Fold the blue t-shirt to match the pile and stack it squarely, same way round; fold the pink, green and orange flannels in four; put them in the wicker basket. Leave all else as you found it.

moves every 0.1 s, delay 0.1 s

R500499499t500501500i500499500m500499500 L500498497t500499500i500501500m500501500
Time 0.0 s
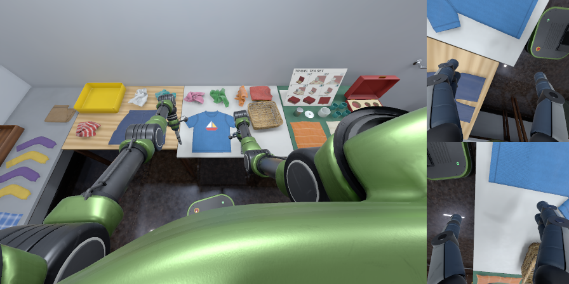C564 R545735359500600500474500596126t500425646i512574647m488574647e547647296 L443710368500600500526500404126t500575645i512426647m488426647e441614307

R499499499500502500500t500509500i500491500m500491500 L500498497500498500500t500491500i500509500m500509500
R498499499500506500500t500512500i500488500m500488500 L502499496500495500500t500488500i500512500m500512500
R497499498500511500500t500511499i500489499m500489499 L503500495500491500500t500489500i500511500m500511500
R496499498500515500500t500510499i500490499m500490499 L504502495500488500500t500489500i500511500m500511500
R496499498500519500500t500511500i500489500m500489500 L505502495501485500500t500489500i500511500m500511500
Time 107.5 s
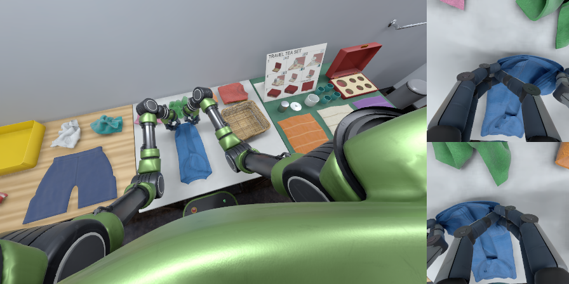C564 R470688375498600506598501521000t500494644i512503646m488505647e529643299 L441688365498600506595499532000t500503643i512496647m488501645e438646271

hold
hold
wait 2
R502496497501500500500 L500496496501500501500
R503492494502500500500 L501492493502500501500
R505487489503500500500 L502487489503500501500
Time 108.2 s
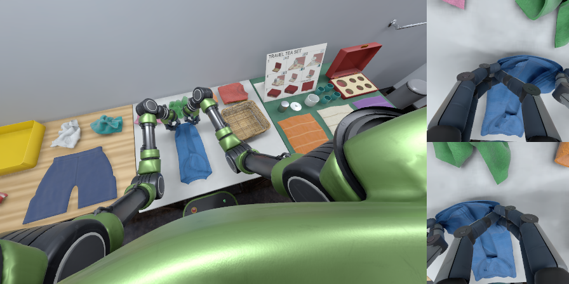C564 R470687374498600507598501521000t500494644i512503646m488505647e529644298 L441687364498600507595500532000t500503643i512496647m488501645e438646269

R506484486503500501500 L503483486503500501500
R507481483504500501500 L504481483504500501500
R507480481504500501500 L504480481504500501500
R508481479504500501500 L504481479504500501500
R508482478504500501500 L505482478504500501500
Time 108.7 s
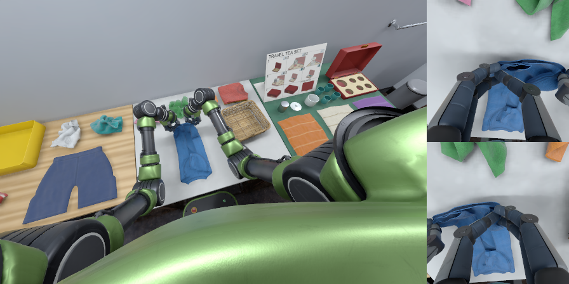C564 R472680368497599512598501521000t500494644i512503646m488505647e532648291 L442680358497599512595499531000t500503643i512496647m488501645e439649262

R508484477504500501500 L505484477504500501500
R508486477505500501500 L506485477504500501500
R508487476505500501500 L506487476504500502500
R509488475504500501500 L506488475504500502500
R509488474504500501500 L506488474505500501500
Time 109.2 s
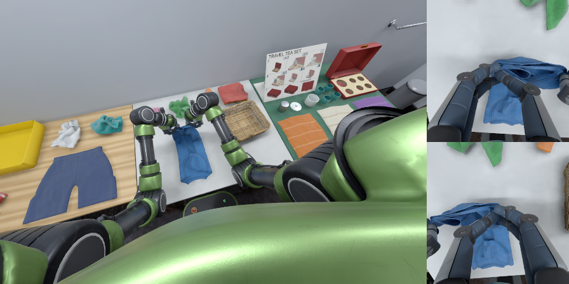C564 R476674359495598519598501522000t500494644i512502646m488505647e537651282 L444674349495598518595499531000t500503643i512496647m488501645e441652253

R509489474504500502500 L506488473505500501500
R509489473505500502500 L507490472505500501500
R509490472505500501500 L507491471504500502500
R509492472505500501500 L508492471504500501500
R509494472504500501500 L507494472504500501500
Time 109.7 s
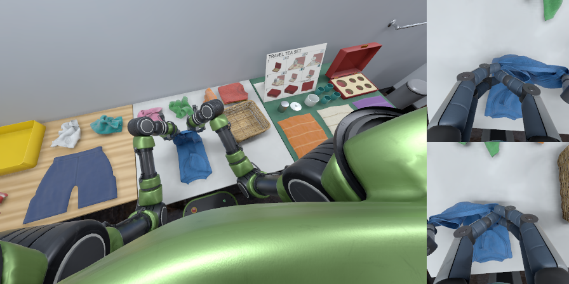C564 R479670348493596525598501522000t500494644i512502646m488505647e542654271 L447670338493597525595499531000t500503643i512496647m488501645e442655240

R508496472504500501500 L508496472505500501500
R508498472504500501500 L508498472505500502500
R508500472505500501500 L508500472505500502500
R508503472505500501500 L508502472504500501500
R508504472505500502500 L508504472504500501500
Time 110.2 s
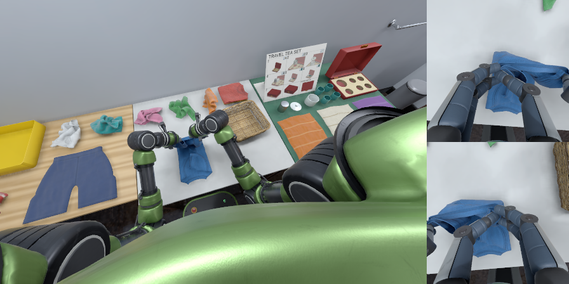C564 R482669337492594532598501522000t500494644i512502646m488505647e550655260 L450669327491594532595498531000t500503643i512496647m488501645e444655225

R509506472504500502500 L508506472504500501500
R508507472504500502500 L508508472505500501500
R508509472504500501500 L508509472505500501500
R508510473505500501500 L507509472505500502500
R508510473505500501500 L507510473505500502500
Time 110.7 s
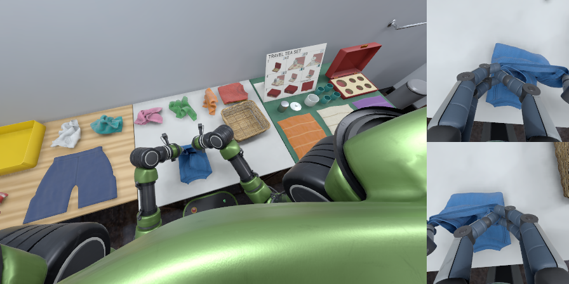C564 R485672326490592538598502522000t500494644i512502646m488505647e561654247 L453672316490592538595498531000t500503643i512496647m488501645e444652207

R508511474505500501500 L507510474505500501500
R507511475504500501500 L507512475504500501500
R507513476504500501500 L507513476504500501500
R507515476503500501500 L507515476503500501500
R507516477503500501500 L507516477503500501500
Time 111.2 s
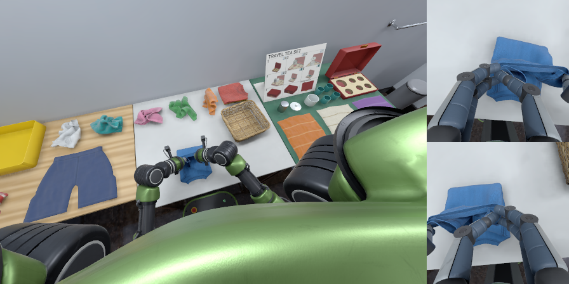C564 R488677316489589543598502522000t500494644i512502646m488505647e573649238 L456677306488589544595498531000t500502643i512496647m488501645e441646191

R507518478503499501500 L506517477503500501500
R506519479503499501500 L506519478503500501500
R506520479503500501500 L506520479503500501500
R506520480502500501500 L506520480
R505520480 L505520481502500500500
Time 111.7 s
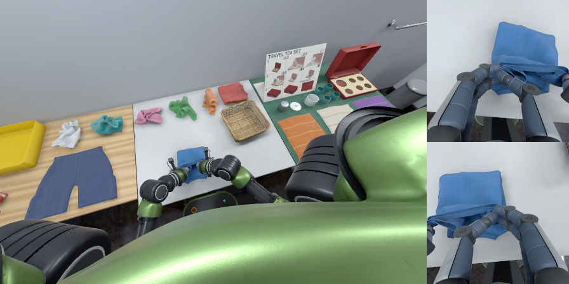C564 R491684307487587547597502522000t500494644i512502646m488505647e586644235 L458684297487587547595498531000t500502643i512496647m488501645e434639179

R505520482501500501500 L505520482
R504519484 L504519484
R504516487 L504517487
R503513490 L503513490
hold
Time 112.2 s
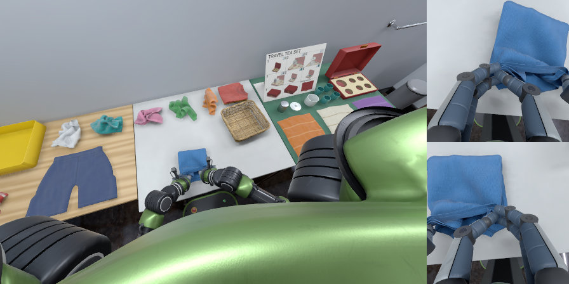C564 R493692300487586548597503522000t500494644i512502646m488505647e594641237 L460692290487586548595497531000t500502643i512496647m488501645e426635175

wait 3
L500500500
hold
R500501500 L500501500
R500501501 L500501501
hold
